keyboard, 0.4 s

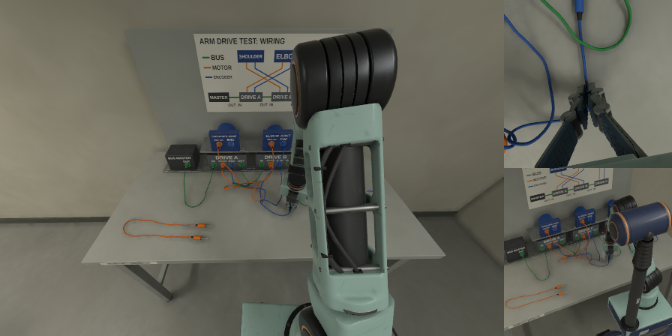R 165 634 445, 6 99 14, 91 0 -41, 3. Base. Camera 663, 0 67 74, 100 0 0

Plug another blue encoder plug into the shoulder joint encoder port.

> a6 f1 s61 q4 x3
